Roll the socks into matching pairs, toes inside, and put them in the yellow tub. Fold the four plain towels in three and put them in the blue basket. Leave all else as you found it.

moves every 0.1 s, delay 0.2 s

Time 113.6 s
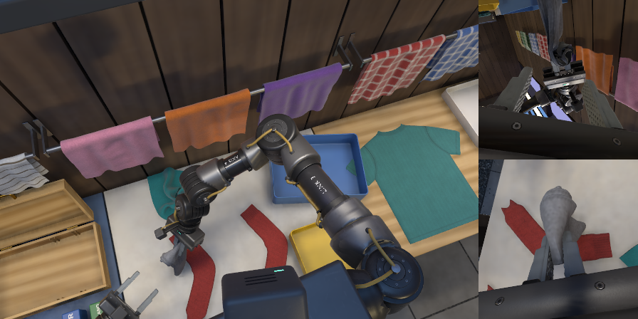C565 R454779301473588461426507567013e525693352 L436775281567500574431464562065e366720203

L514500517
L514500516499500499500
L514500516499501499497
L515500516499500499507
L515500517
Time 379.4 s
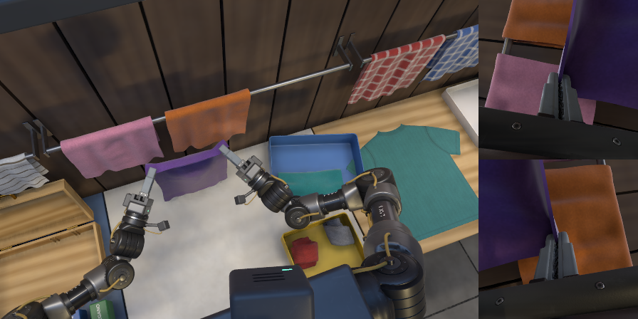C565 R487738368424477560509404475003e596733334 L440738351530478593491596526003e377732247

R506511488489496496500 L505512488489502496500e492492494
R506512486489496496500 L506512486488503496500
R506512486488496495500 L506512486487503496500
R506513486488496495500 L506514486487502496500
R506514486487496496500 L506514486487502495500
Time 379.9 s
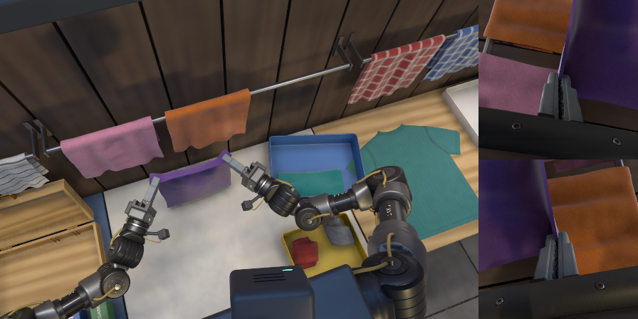C565 R489744362419494558502400493003e603729334 L442744345533494594498600507003e373728243

R506515485487497496500 L506515486487502495500
R506515485486497495500e509489504 L506515486486502495500
R506515485486497495500 L506516485485502495500
R506515485485498495500 L506516484485501494500
R507517484484499495500 L507516484485501494500
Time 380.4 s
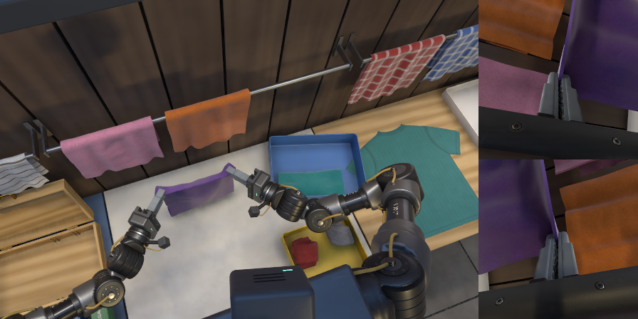C565 R492751355416513552495401516003e609724335 L445751338537513592506599484003e370725240

R508517483484499494500 L507516483484501494500
R508517482484499494500 L507516483484501494500
R508517483484500494500 L507517483484500494500
R508517483484501493500 L507518482484499494500e495491504
R508518482484501493500 L508518481483499495500e495490505
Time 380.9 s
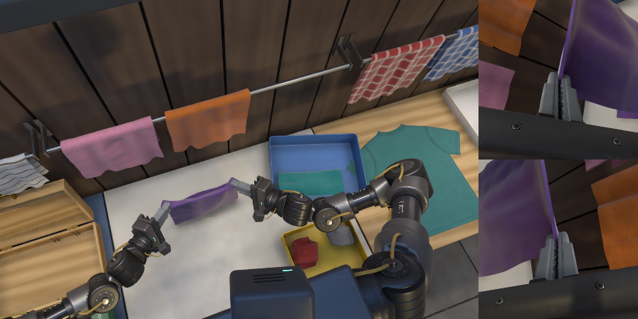C565 R495759347417532546486409539003e612721335 L449759331540531586515591461003e368723239

R507518481484501493500 L507518482483499495500e496491506
R508518482485501492500 L507518482484499496500e497492506
R508517482485502492500 L507518482484499496500
R509519481486502491500e490485514 L509519481484499497500
R509521480486503489500e485485517 L509520480483499498500
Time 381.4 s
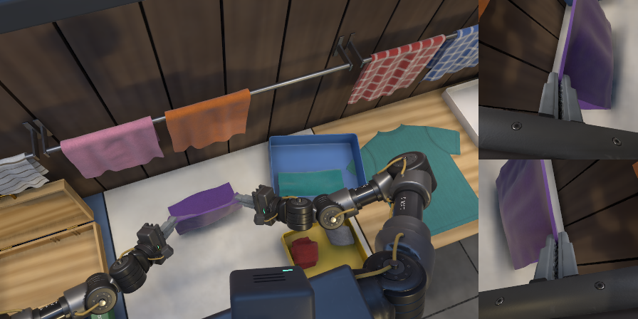C565 R499768338423553536478425562003e612716338 L452768322541550576523575438003e366719241

R509522478486503487500e478483520 L509522478482498499500
R509523477486504486500e469481523 L509523477482498499500
R510525476486504485500 L509524476482497499500
R510525476487505484500 L510525476482497500500
R510524477488505483500e436478525 L510524477482497501500
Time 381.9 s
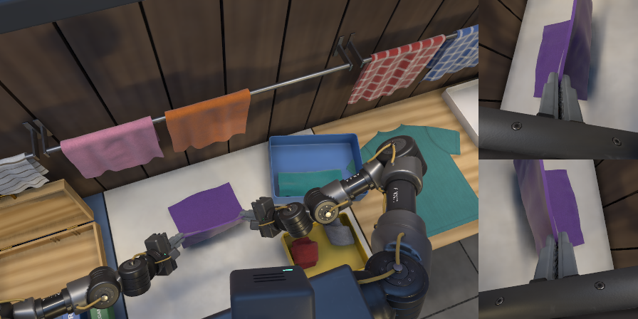C565 R504779328437574525470447579003e604710346 L457779311541569560528553420003e366717247

R510523479490505483500e433483519 L509522479483498501500
R509521482491505484500e435487513 L508520481485498501500
R508518483492504486500e440489507 L508518482486498501500
R507515486494503489500e454493503 L507514485489498501500
R505510489495503491500e468500499 L505510489492498501500
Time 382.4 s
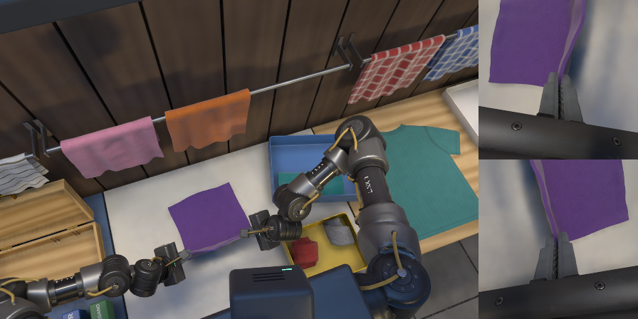C565 R509791317462592514466472590003e572701356 L462791300538584539532528409003e372716262

R503506493e483502498 L502506494495499500500
Re492500499
hold
hold
hold
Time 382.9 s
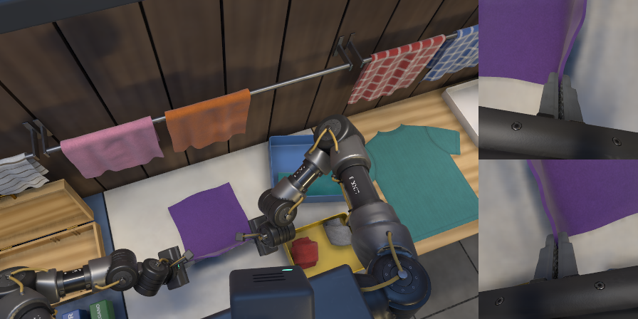C565 R510794314470595511467479592003e563701356 L463794297537587533533521408003e374716265

R499500500499500499500 L501500500
R498503504498499498500 L500503502498499500500
R497506508497498496500 L498506505496497500500
R495509513496497494500 L496510509493496501500
R493511516495496493500 L495512511491495500500
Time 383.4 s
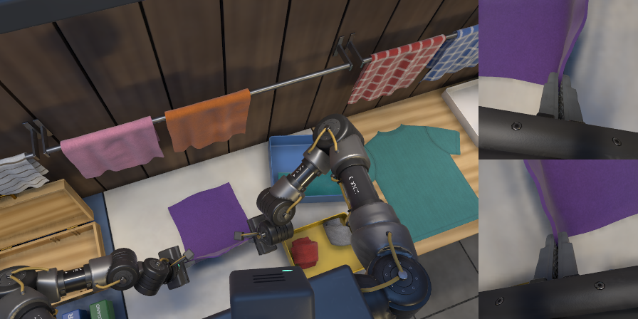C565 R510794315472595509466481592003e563700356 L463794297537587532534519408003e374716266

R492513518493497494500 L494513512490496500500
R492513519492497494500 L494513513491496499500
R492512519491498495500 L494512515491498497500
R492512519491499495500 L493512516491499496500
R491512519491500496500 L492512518491500496500
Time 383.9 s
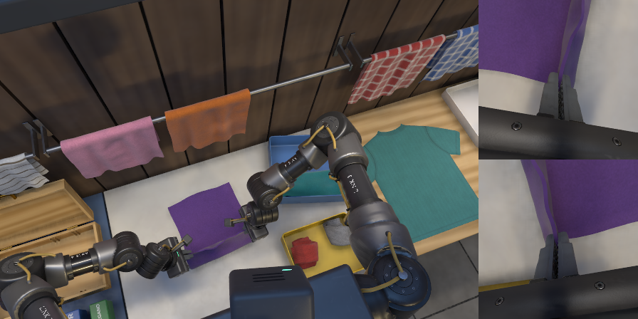C565 R506801324483598496459497591003e560698357 L460801304536591520541504409003e378714274

R491512519491500496500 L492512518491500496500e508495513
R492512518491500496500 L492512518490500496500
R493513516491500496500 L492512517491500496500
R494514514492501496500 L493513514492500496500
R494515513492501496500 L494514512492500496500
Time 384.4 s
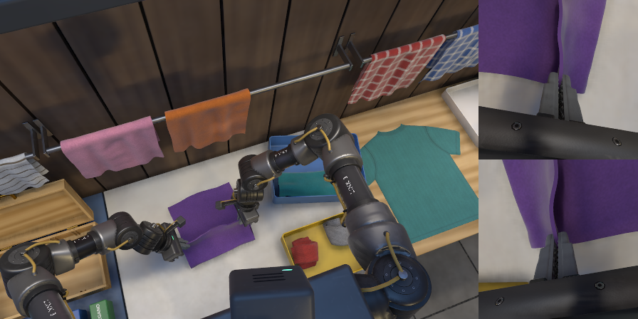C565 R502807332489598482459512590003e557699356 L456807312542591506541488409003e381712278

R495516511492500496500 L495516510492500497500
R496517510493500497500 L496516510492500497500
R496516510493500497500 L496516510493500497500
R497514509494500497500 L496514509494500497500
R497512507495500498500 L497512506495500498500
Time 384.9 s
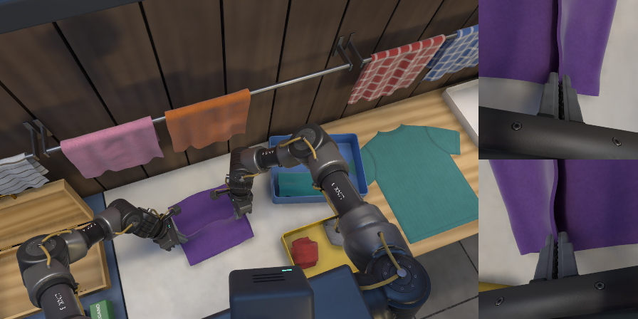C565 R499815338495595468461527588003e548705352 L454815318547588494539473412003e388715284

R498509505497500498500 L497509504496500499500
R498505502 L499505502
L500502501499500500500
hold
hold
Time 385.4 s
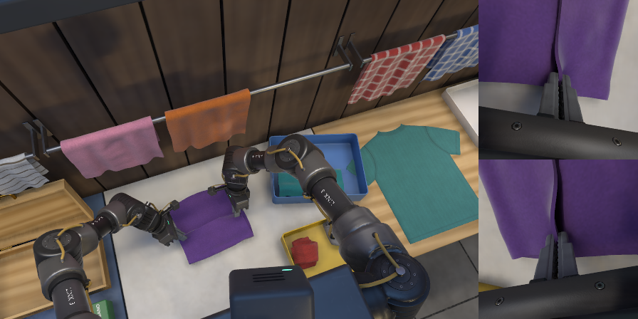C565 R498819341498593462462534586003e539710347 L452819320550586488538466414003e394718287

hold
R503500499499500500500 L502500499
R506500497 L505500497
R508500496 L507500495
R507499496 L507500495
L505499497
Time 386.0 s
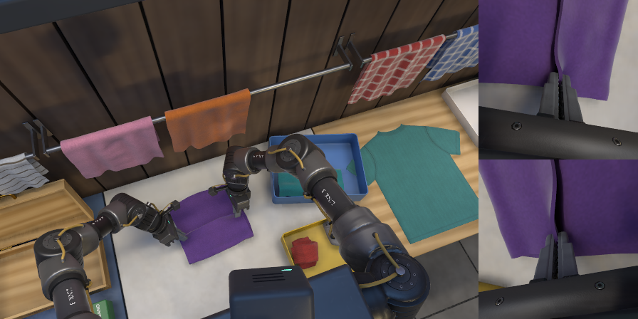C565 R499819341498593462462534586003e540710348 L453819320550586488538466414003e394718287

hold
R500500500 L500500500
hold
hold
R500500500501500500514 L500500500501500500514
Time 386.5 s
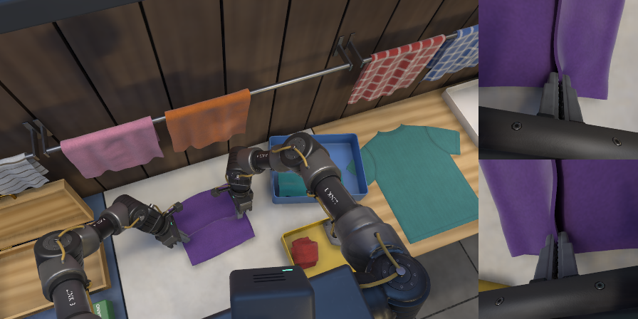C565 R501819340498592462461534586003e543710349 L455819319550586488538466414003e394718287

R500499501502500501500 L500499501501500500515
R499499501502500501500 L499499502502500501500
R499499502503500501516 L499498503503500502506
R499499503503500502500 L498498503504500502500
R498498504504500502503 L498498503504500502503
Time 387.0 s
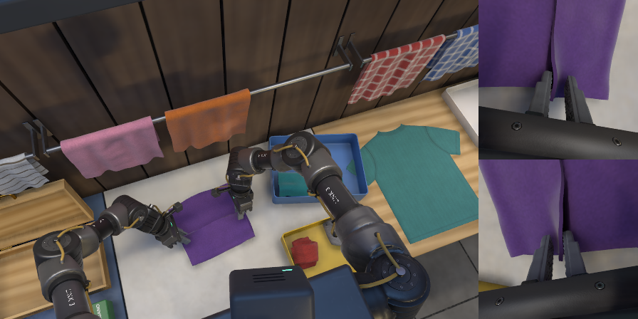C565 R501819340497593464461532586017e544709349 L455819319549586490539467414018e394718287

R498499506505500502500 L497499505504500503500
R496499507505500502500 L497499508504500504500
R496500510505500503500 L496500510504501506500
R495500512506500503503 L495500512504501507503
R494500514507500503500 L494500514504501508500
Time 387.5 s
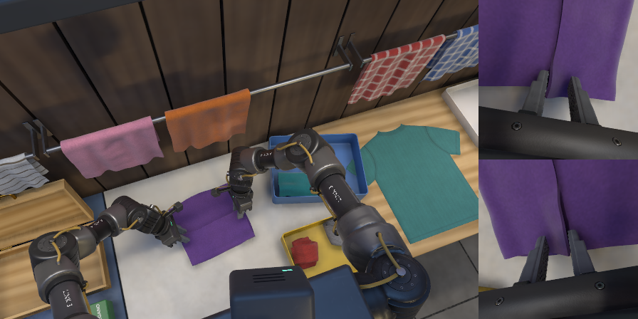C565 R499819343494596472460524589027e546708350 L453818322544590496540476411027e393717287

R493499515507500503500e499495502 L493499516504501509500
R492498517507500503500e497494502 L491498517504501509500
R491497519507500502500 L489497519504501509500
R489496522507500502500 L488496521504501508500
R487495523507500502500 L487495523505500509500e509489513
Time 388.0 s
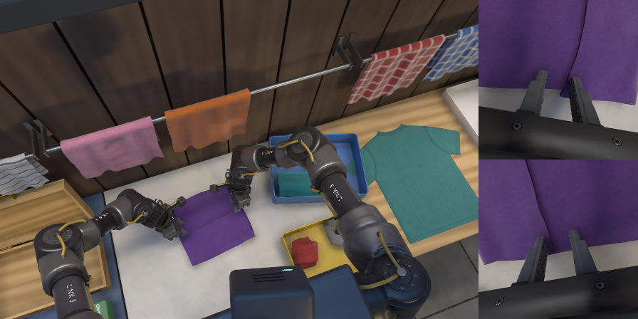C565 R496818350490598481459513590030e546706351 L450818329532595501541487410030e396715290

R487494523507500502500 L486496523504500509500
R489494521507500501500 L488495522504500508500
R491495518506500501500 L490496518503500506500
R493496513505500501500 L492496513503500505500
R496498507 L495498508
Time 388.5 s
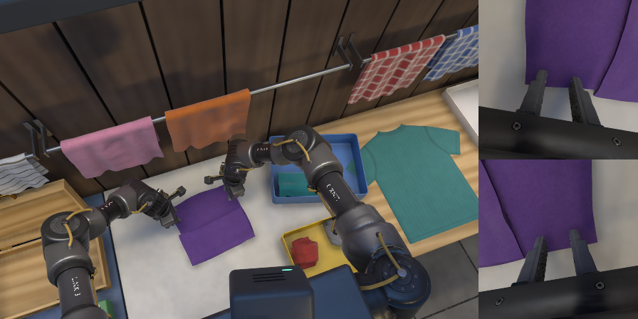C565 R490816361487599493459501591030e543704351 L444816340519598508541499409030e400710296

R498499503
hold
hold
hold
R500503501 L500503500
R500506502499500500500 L500506500499500500500
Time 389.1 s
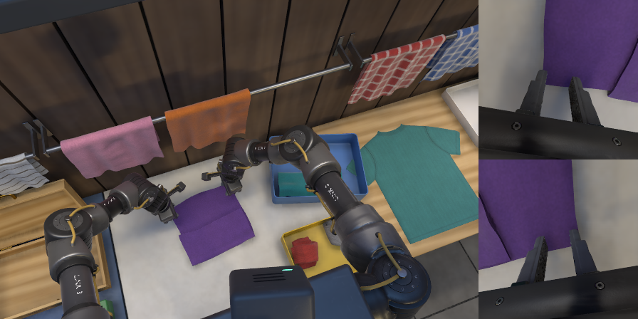C565 R488815364486599497459496591030e542704351 L442815343514598510541504409030e402709298

R500510502498500501500 L500509500
R501512503498500501500 L500511501499500499500
R501513503498500501500 L500513501499500499500
R500511504498500501500 L500512500498500499500
R500509503 L500509500
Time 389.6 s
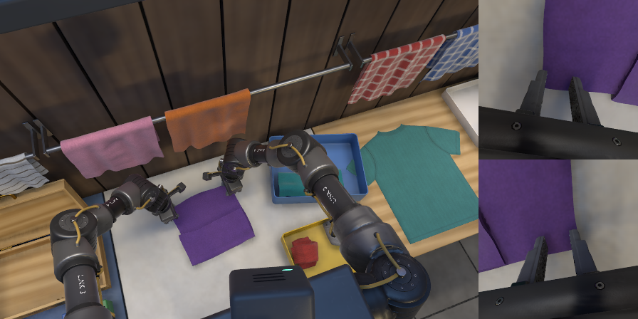C565 R489819366485599495459498591030e540707349 L442819344515598509541502409030e404711298

R500507502499500500500 L501506501
L500504500
L500502500
hold
hold
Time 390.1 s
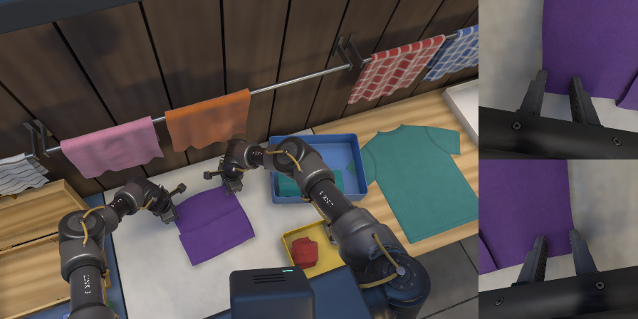C565 R489822367484599493459500591030e538711346 L442822344516598508541500409030e407714298

R500502501500500500496 L500501500500500500496
hold
R500502500
L499502500
R500502500500500500490 L499502500500500500490
R500502500500500500490 L499502500500500500490
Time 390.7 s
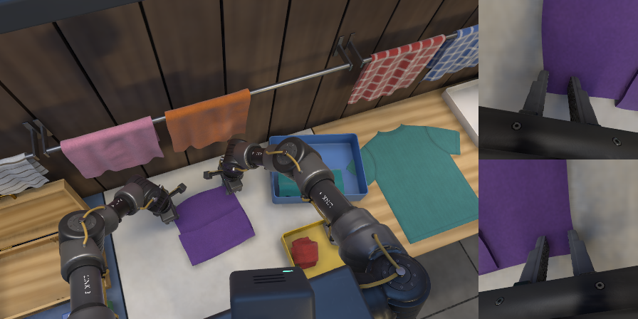C565 R488822367484599493459500591026e538711346 L442822344516598508541500409026e407714298

hold
L499502500500500500503
R500502499500500500492 L499502500500500500492
R500502499500500500492 L499501500500500500490
hold
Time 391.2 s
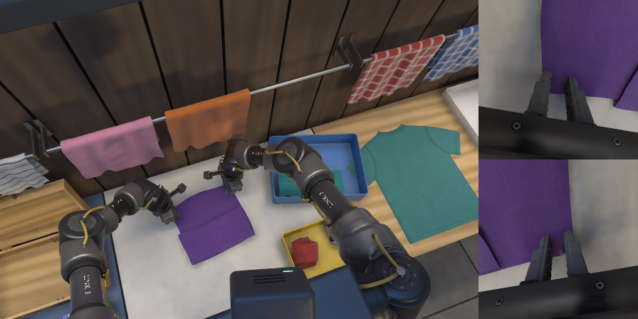C565 R488822367484599493459500591012e538711346 L442822344516598508541500409020e407714298

R500502500
R500502500500500500494 L499502500499500500494
hold
hold
hold
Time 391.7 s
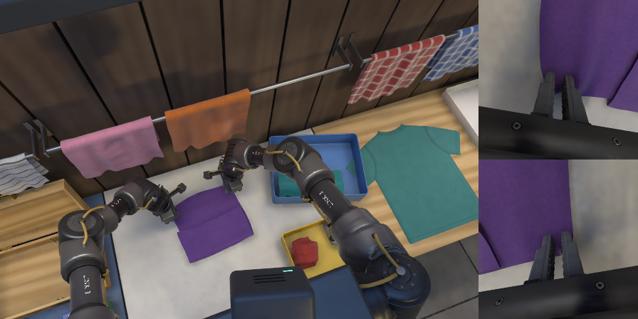C565 R488822367484599493459500591008e538711346 L442822344516598507541500409011e407714298

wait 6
R501497498 L500498498501500501500
R502492496501500501500 L501494496502500501500
R503486494503500501500 L501488495502499501500
R504482493503500501500 L502484494503500501500
R504480492504500502500 L503482492504500502500
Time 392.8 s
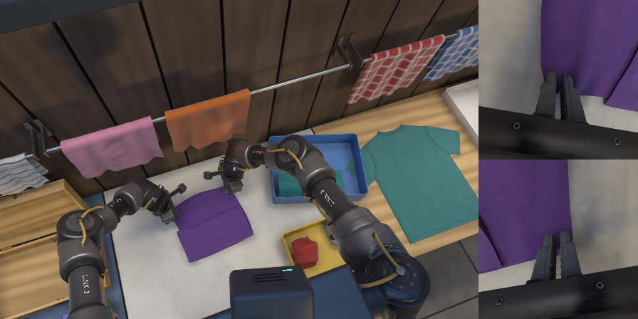C565 R489821366484598494459499591008e542708349 L442821343515598508541501409008e404713297

R504481490504500502500 L504483491504500502500e486489497
R505483488504500502500 L505485489504500502500e487490497
R507484485505500502500 L507486487505500502500e487492496
R509486482506500503500 L507487483506500503500
R510486479507500503500 L509487481507500503500
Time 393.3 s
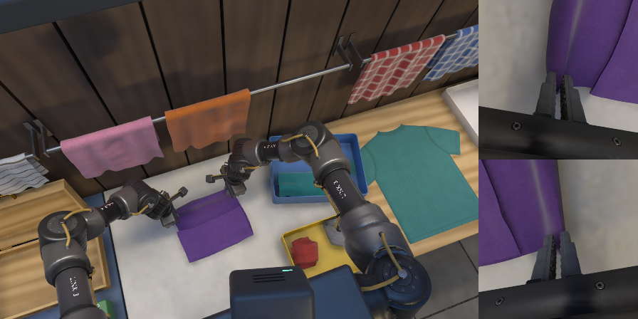C565 R491812362481598500459492591008e550702353 L444813340513598514541508409008e398709296

R510489478507500503500 L509490480507500503500
R510492478507500503500 L509493480507500503500
R510498478507500504500 L508498480507500504500
R509501479508500504500 L508501481508500504500
R510505480508500504500 L509504482508500504500
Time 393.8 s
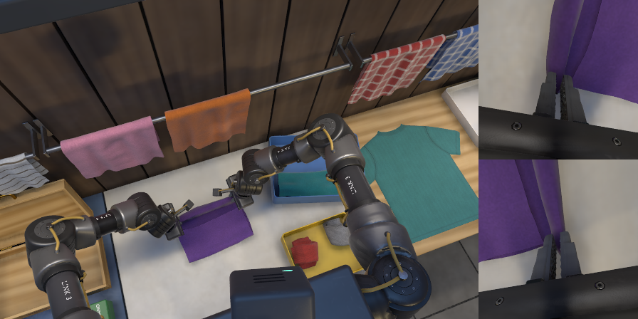C565 R496806351475596513460477589008e561700356 L448807330507596527540522411008e392709292

R508506480508499503500 L508505483508500503500
R509508481507500503500e514522492 L508507483507500503500e504513495
R508509484507500503500e515523491 L506508485507500503500e504512496
R507511486506500503500e512521491 L506509488506500503500
R506512488505500503500e512521490 L505510490506500503500
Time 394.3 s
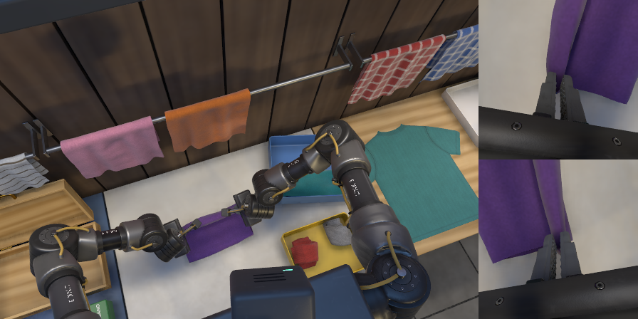C565 R500808341470592525462465585008e566707354 L452809322502592539538535415008e393714289

R505514489505500502500e515523489 L504511490505500502500
R504514490504500502500e512522489 L503512490504500502500
R503512492504500502500e508517491 L503510493503500501500
R503510494e506512493 L502508495503500501500
R502506497e504507495 L501505498
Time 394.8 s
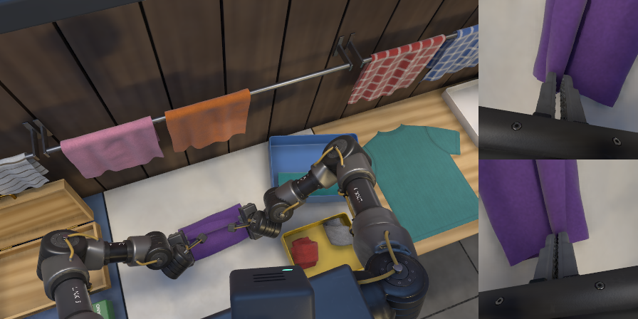C565 R502814335466588533463456582003e572718349 L454815316498588547537544418008e396720287

hold
L500500500
hold
hold
R500500500501500500500
R500500499499500499509 L501500499498500500507
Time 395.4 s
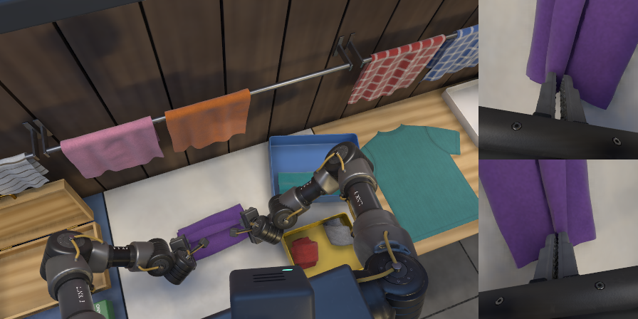C565 R503817334465587535464454581003e574721347 L455817315497587549536547419008e397721287

R501500498496500497500 L502500498495500499500
R501500497493501495521 L502500497491499498516
R502500495490501493500 L502501496488499497500
R502501494488501492510 L502501494486499496508
R503501494488501492500 L502500493486499496500
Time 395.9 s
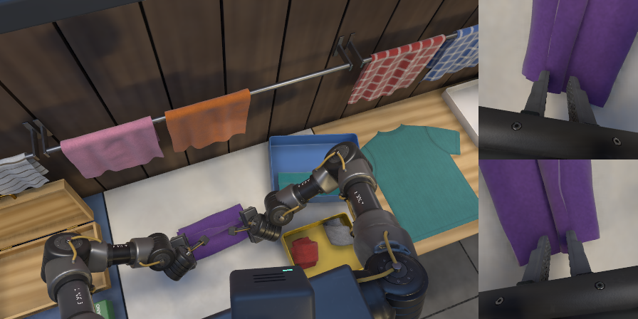C565 R504817333470591529462460584024e573721347 L456817314498591542538539416024e397722286

R504501492488501492507 L503500492487499496507
R505500491488500493500 L505501491487500496500
R505500490488500494503 L505501490488500496503
R505500490490500495500 L505500489490500496500
R504500490492500496500 L505500490492500497500
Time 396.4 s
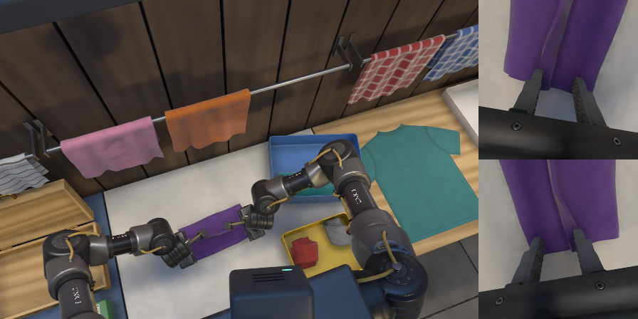C565 R506817329483598508459486590042e568719348 L457817310505598518540514410042e397721288

R504500490495500496500 L504500490494500498500
R505500489496500497500 L504500489495500499500
R505499488497500498500e496499501 L505499488496500499500
R506499488498500498505 L506499488497500499505
R505498488498500498500 L506498488498500500500
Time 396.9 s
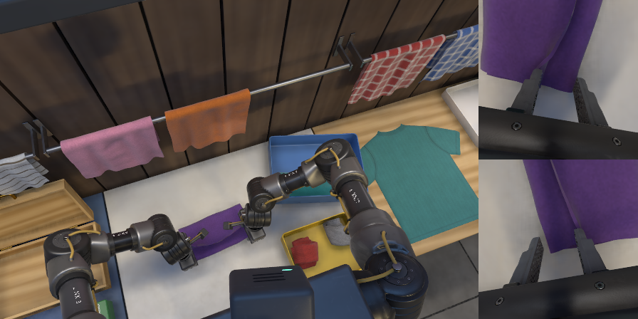C565 R508817324488599499459496591042e566719348 L459817305509599508541504409042e398721288

R505498490 L505498489498500500500e503499503
R504499492499500499497 L503499492498500500497
R503500494499500499500 L503499495
R501500496 L502500497
hold
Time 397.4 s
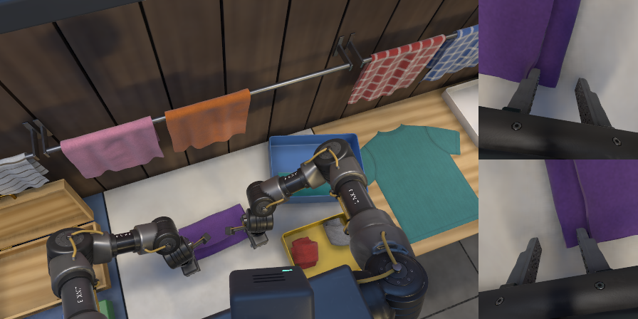C565 R510817319490599496459500591046e565719348 L462817300509599505541500409044e399721289

hold
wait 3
R499496503499500500503 L499495502499500499503
R498492505498500499495 L498492504498500499495
R497493508497500499500 L496493507497500499500
R495497511497500498490 L495497509496500499488
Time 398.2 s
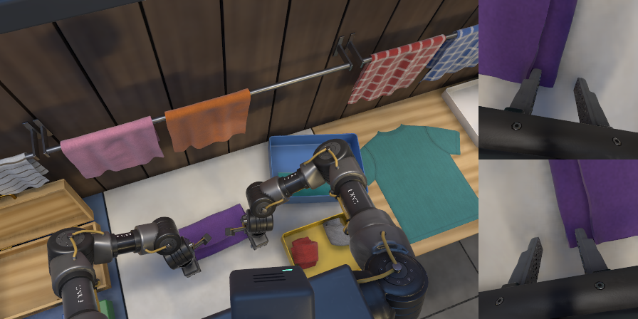C565 R510816319491599495459501591044e565718349 L462815300510599504541499409047e399720289

R494499514496500498500 L495499511496500498500
R494499515495500498496 L494499512495500498497
R494499515495500498500 L494500512495500498500
R494499515495500498500 L494499511496500498500
R495499513496500498500 L495499509497500498500
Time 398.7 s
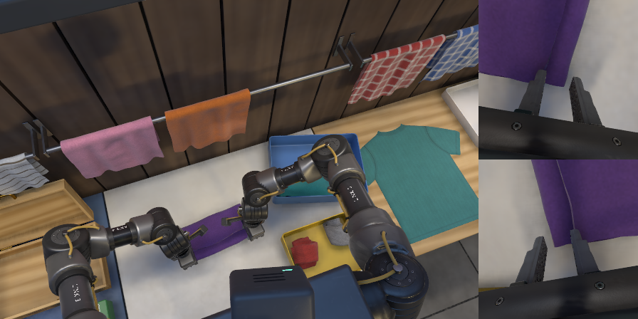C565 R508814324494599489459507591032e563716350 L460814304512599497541493409032e398718291

R496499510 L496499507497500498500
R497500505499500499500
R499500502499500500503 L500500501499500500503
hold
hold
